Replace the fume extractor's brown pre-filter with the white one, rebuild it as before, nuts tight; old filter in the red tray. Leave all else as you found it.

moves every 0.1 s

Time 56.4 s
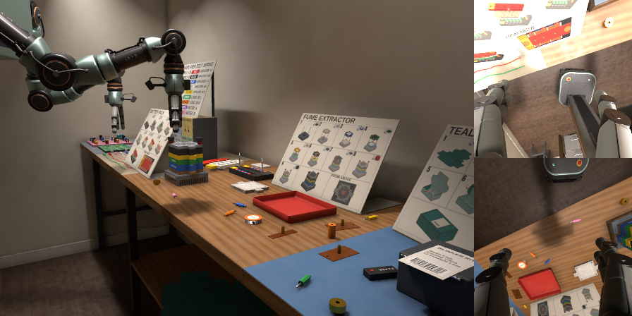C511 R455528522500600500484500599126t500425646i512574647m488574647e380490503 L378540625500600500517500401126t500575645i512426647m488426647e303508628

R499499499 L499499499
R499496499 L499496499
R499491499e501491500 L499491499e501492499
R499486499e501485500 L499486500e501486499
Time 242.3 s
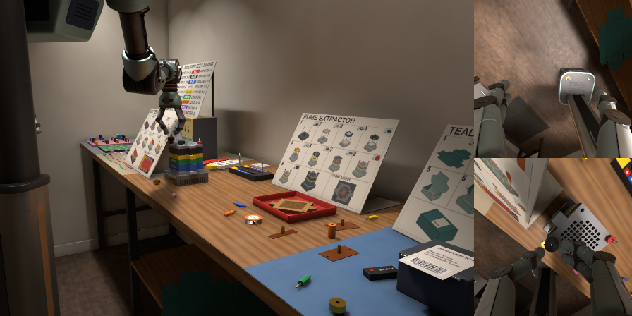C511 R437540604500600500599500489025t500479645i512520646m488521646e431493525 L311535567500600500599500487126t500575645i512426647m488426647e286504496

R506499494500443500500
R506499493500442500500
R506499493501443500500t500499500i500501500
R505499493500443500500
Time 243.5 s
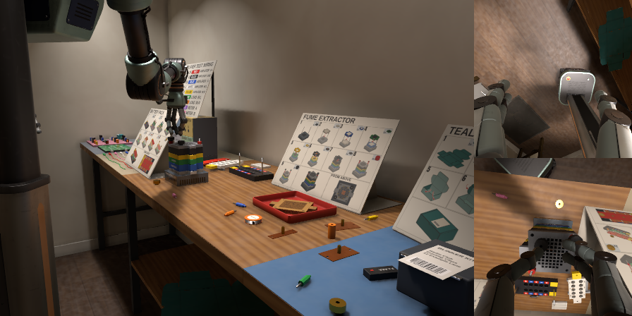C511 R443540598500600500429500570028t500476645i512522646m488522646e435498520 L311535567500600500599500487126t500575645i512426647m488426647e286504496

R505499493500443500500
R506499493500443500500
R506500493500443500500
R506499494500442500500
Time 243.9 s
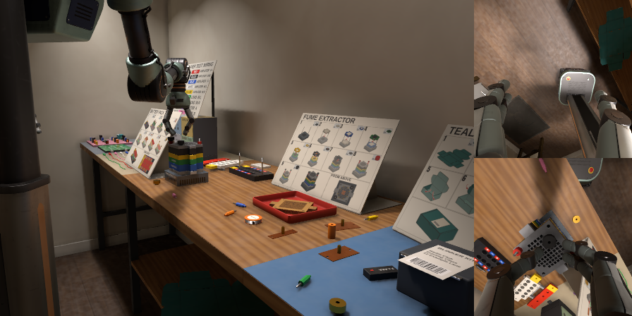C511 R446540595500600500400500495028t500476645i512522646m488522646e437499518 L311535567500600500599500487126t500575645i512426647m488426647e286504496

R505499494500443500500
R505499494500443500500
R505500493500442500500
R505499494500447500500
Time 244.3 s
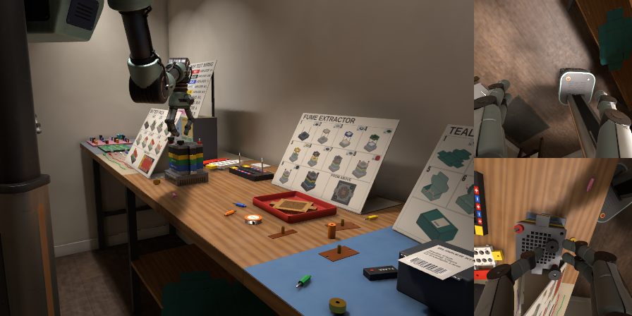C511 R448540593500600500436500423028t500476645i512522646m488522646e439500516 L311535567500600500599500487126t500575645i512426647m488426647e286504496

R504499495500466500500
R502499498501487500500
R500499499
hold
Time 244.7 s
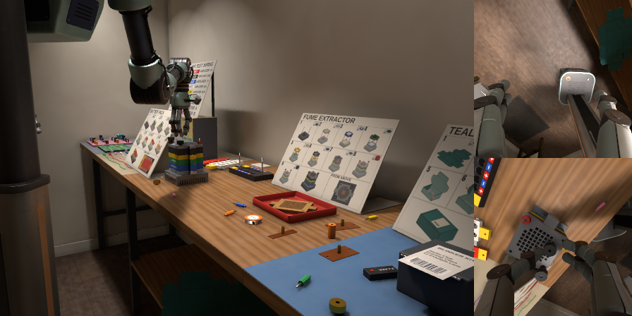C511 R449540592500600500462500407028t500476645i512522646m488522646e439500515 L311535567500600500599500487126t500575645i512426647m488426647e286504496

hold
hold
hold
hold
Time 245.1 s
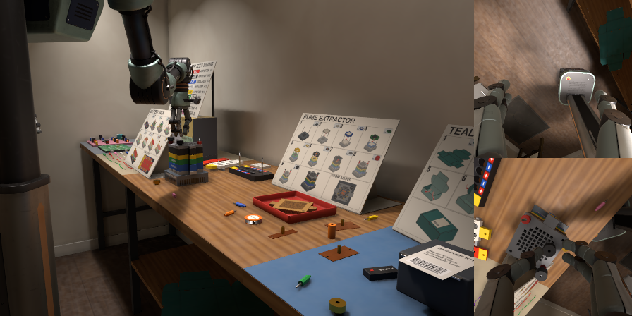C511 R449540592500600500462500408028t500476645i512522646m488522646e439500515 L311535567500600500599500487126t500575645i512426647m488426647e286504496

R500499500
R496499505
R493499511
R494499509
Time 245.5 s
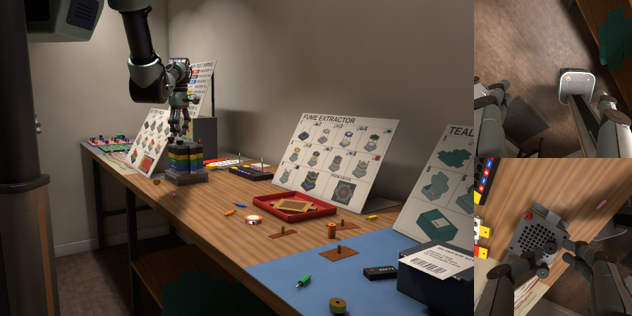C511 R447540595500600500462500408028t500476645i512522646m488522646e438499517 L311535567500600500599500487126t500575645i512426647m488426647e286504496

hold
hold
R501499498500500500500
hold
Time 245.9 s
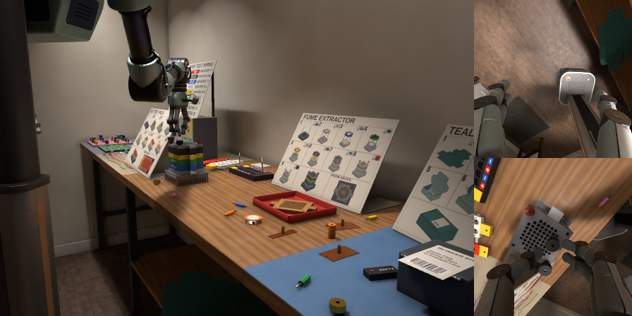C511 R446541596500600500462500408028t500476645i512522646m488522646e438499518 L311535567500600500599500487126t500575645i512426647m488426647e286504496

hold
hold
hold
R499506501
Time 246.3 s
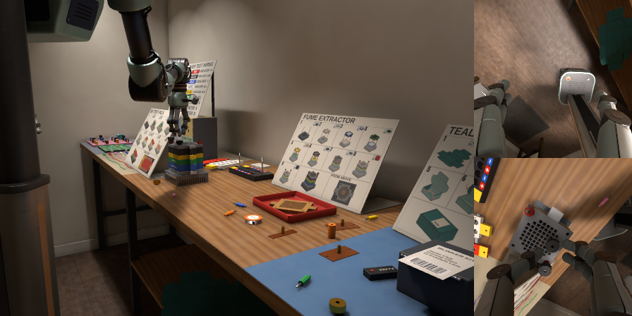C511 R446541596500600500462500408028t500476645i512522646m488522646e438499518 L311535567500600500599500487126t500575645i512426647m488426647e286504496

R499513502
R499516501
R500513500500500500500
R500510499
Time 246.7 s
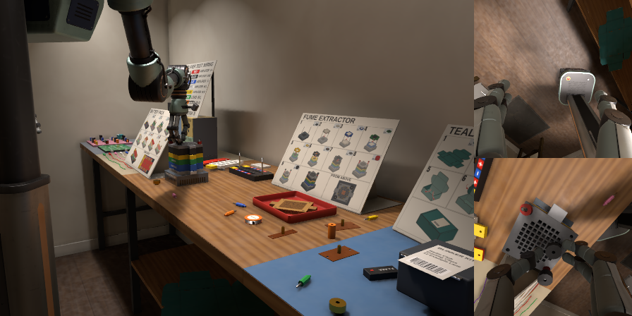C511 R446547597500600500462500408028t500476645i512522646m488522646e437499518 L311535567500600500599500487126t500575645i512426647m488426647e286504496

R500506499
R500503498
hold
hold
Rt500503500i500496500m500496500
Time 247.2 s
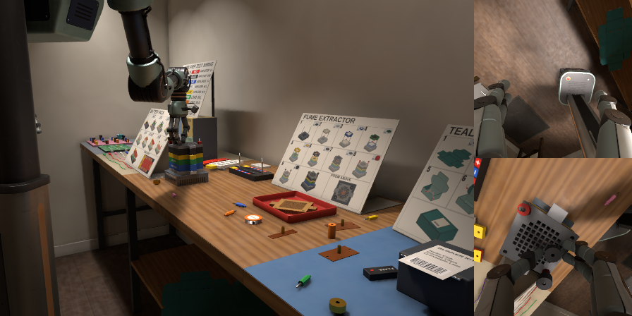C511 R446548596500600500462500408028t500476645i512522646m488522646e437499518 L311535567500600500599500487126t500575645i512426647m488426647e286504496

Rt500509500i500495500
Rt500504500m500495500
Rt500504500i500495500m500495500
Rt500498500i500495500m500500499
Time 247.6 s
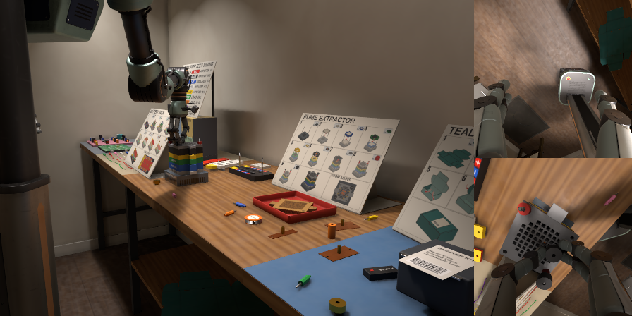C511 R446548596500600500462500408019t500481646i512517646m488519647e437499518 L311535567500600500599500487126t500575645i512426647m488426647e286504496

Rt500502499i500499499m500498499
Rt500507497i500497498m500495498
Rt500513496i500494498m500491498
R500498499t500513496i500493498m500489497
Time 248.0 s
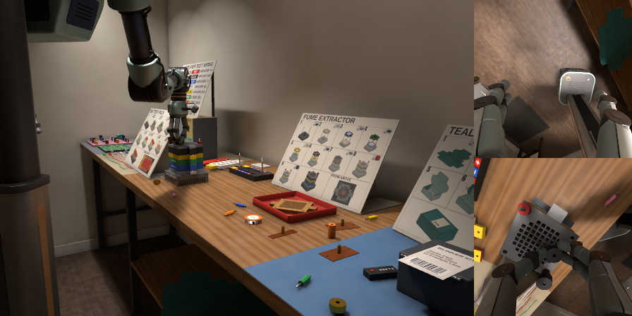C511 R446548596500600500462500408016t500484645i512514646m488519647e437499518 L311535567500600500599500487126t500575645i512426647m488426647e286504496

R500489499t500511496
R502480499t500506498i500496499m500491497
R508479500
R515483501
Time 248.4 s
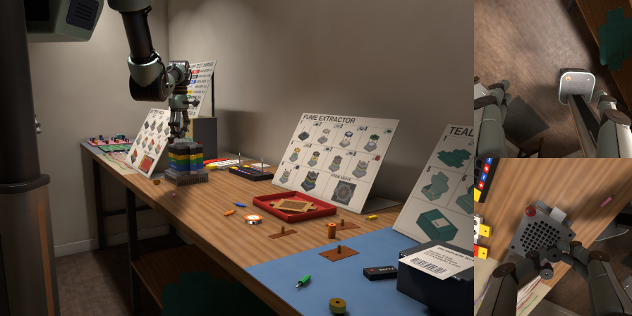C511 R447543597500600500462500408016t500483645i512514646m488519647e438498519 L311535567500600500599500487126t500575645i512426647m488426647e286504496

R524490502
R530497502
R532500502
R530500502
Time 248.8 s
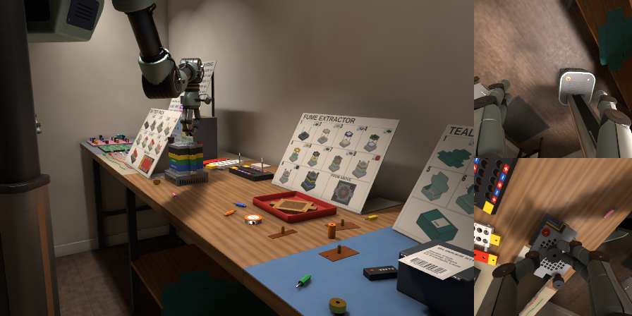C511 R460541598500600500462500408016t500483645i512514646m488519647e447496520 L311535567500600500599500487126t500575645i512426647m488426647e286504496

R522502501
R513504500
R505503499
hold
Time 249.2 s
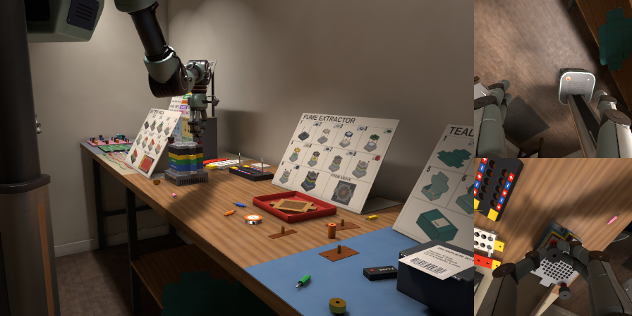C511 R465542599500600500462500408016t500483645i512514646m488519647e451495521 L311535567500600500599500487126t500575645i512426647m488426647e286504496

hold
hold
R501502498
R502505498
R501505498
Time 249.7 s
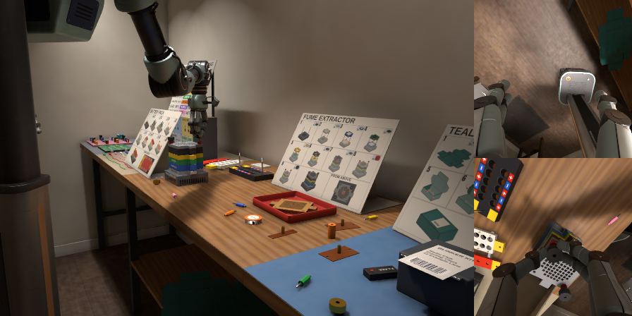C511 R465543599500600500462500408016t500483645i512514646m488519646e451495521 L311535567500600500599500487126t500575645i512426647m488426647e286504496

R500504499t500508497i500496498m500491497
R500505499t500509497i500495498m500490497
R501505499t500510496i500495498m500489497
R501505498t500511496i500494498
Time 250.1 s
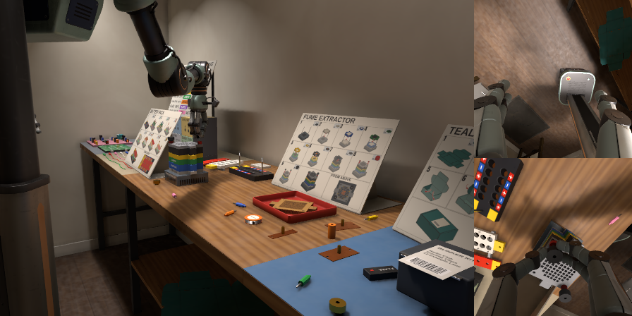C511 R465543599500600500462500408015t500484645i512513645m488519646e451495521 L310535567500600500599500487126t500575645i512426647m488426647e286504496

R501505498t500510496m500488496
Ri500495498
hold
hold
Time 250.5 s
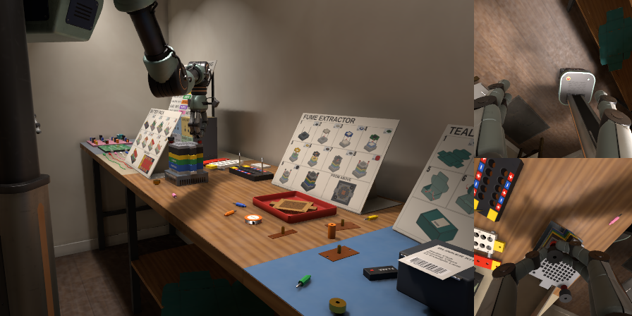C511 R465543599500600500462500408014t500484644i512512645m488519646e451495521 L310535567500600500599500487126t500575645i512426647m488426647e286504496

hold
hold
hold
hold
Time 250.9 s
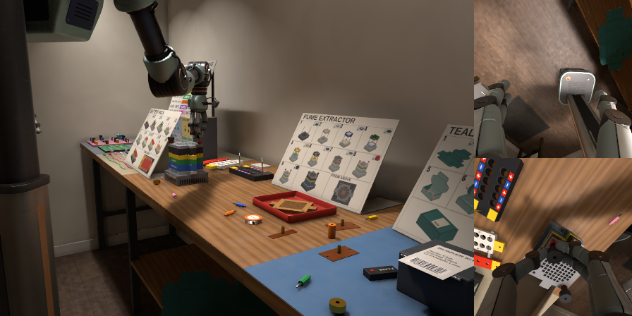C511 R465544599500600500462500408014t500484644i512512644m488519646e451495521 L311535567500600500599500487126t500575645i512426647m488426647e286504496

hold
hold
hold
hold
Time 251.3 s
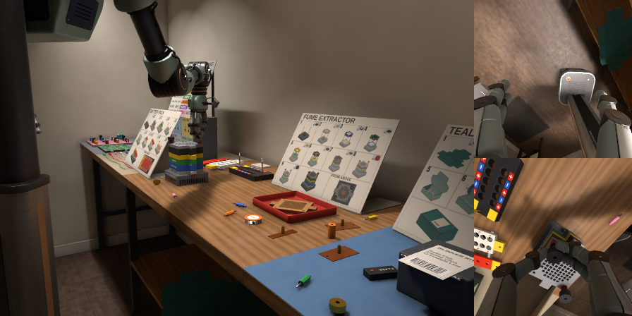C511 R465544599500600500462500408014t500484644i512512644m488519646e451495521 L311535567500600500599500487126t500575645i512426647m488426647e286504496

hold
hold
hold
hold
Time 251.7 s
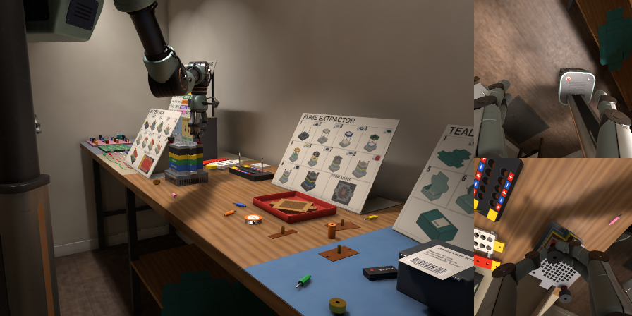C511 R465544599500600500462500408014t500484644i512512644m488519646e451495521 L311535567500600500599500487126t500575645i512426647m488426647e286504496

hold
hold
hold
R501500498i500497500m500487496
